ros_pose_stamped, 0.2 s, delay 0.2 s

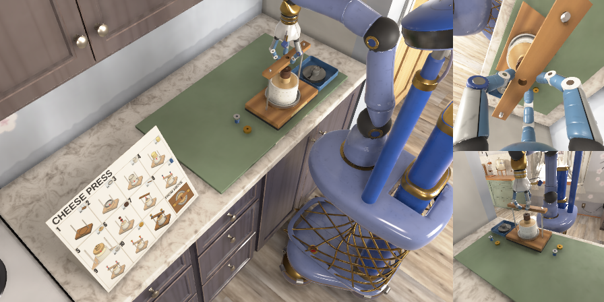R 447 4 246, -2 1 -100, 100 1 -2, 36, tips 0 -33 147, 19 12 144, -19 12 144. Base. Camera -229 1039 1231, 43 -45 -78, -74 -68 -1
pose: {position: {x: 0.4465, y: 0.0043, z: 0.2458}, orientation: {x: -0.705, y: -0.709, z: 0.004, w: 0.010}}
gripper: {position: 0.0355}
thumb: {thumb_x: 0.0000, thumb_y: -0.0330, thumb_z: 0.1468}
index: {index_x: 0.0188, index_y: 0.0117, index_z: 0.1445}
middle: {middle_x: -0.0189, middle_y: 0.0116, middle_z: 0.1442}
base: {forward: 0.0000, left: 0.0000, turn_left: 0.000}

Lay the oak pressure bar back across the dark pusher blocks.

pose: {position: {x: 0.4469, y: 0.0046, z: 0.2357}, orientation: {x: -0.705, y: -0.709, z: 0.004, w: 0.010}}
gripper: {position: 0.0203}
thumb: {thumb_x: 0.0000, thumb_y: -0.0171, thumb_z: 0.1417}
index: {index_x: 0.0205, index_y: 0.0026, index_z: 0.1432}
middle: {middle_x: -0.0208, middle_y: 0.0034, middle_z: 0.1431}
base: {forward: 0.0000, left: 0.0001, turn_left: 0.000}
